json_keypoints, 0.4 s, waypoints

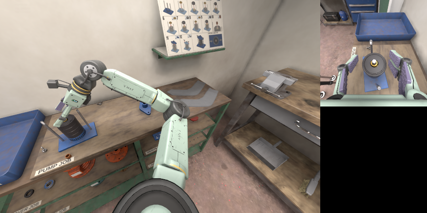R 573 371 164, -25 72 -65, 94 33 0, 80. Base. Camera 239 -7 486, 74 -7 -67, -9 -100 0
{"arm": {"points": [603.1, 285.1, 242.4, 525.6, 354.7, 164.5, 620.3, 387.6, 164.1]}, "base": [0.0, 0.0, 0.000]}

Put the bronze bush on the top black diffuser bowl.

{"arm": {"points": [519.7, 301.2, 296.5, 464.6, 367.5, 199.1, 564.7, 374.0, 198.6]}, "base": [-0.2, 0.0, 0.000]}
